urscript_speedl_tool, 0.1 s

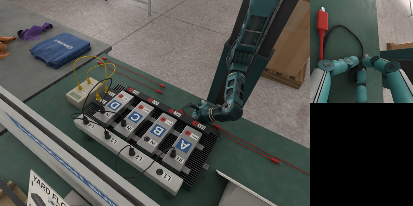R 248 748 642, -4 63 77, 84 -39 37, 12, tips 0 -16 152, 9 5 151, -15 9 152. Base. Camera 769, 2 74 67, 100 -3 0

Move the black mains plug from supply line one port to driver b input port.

speedl(in_tool([0.021, 0.017, -0.073, 0.00, 0.00, 0.00]), a=5)
rq_move(255)
set_thumb([0.000, 0.000, 0.000])
set_index([0.000, 0.000, 0.000])
set_middle([0.000, 0.000, 0.000])
set_base([0.000, 0.000, 0.00])
